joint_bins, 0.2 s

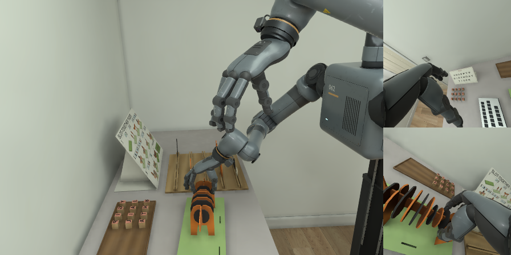R joints 34 34 -56 107 10 -91 83, 564 -89 120, 0 0 -100, 94 -34 0, 64, tips 17 15 124, 26 78 125, 6 113 124, -18 106 120. L joints 99 96 -66 95 -95 91 -135, 539 333 533, 0 0 -100, -91 -42 0, 96, tips 17 13 122, 29 -106 123, 6 -107 125, -18 -107 121. Torso joints 770. Base. Camera 686 844 701, -9 -94 -34, -99 11 -4

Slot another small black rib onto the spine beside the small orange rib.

127 128 127 127 127 130 128 160 128 128 128 128 128 128 128 128 128 128 128 128 128 128 128 128 128 128 128 255 128 128 128 128 128 128 128 128 128 128 128 128 128 128 128 128
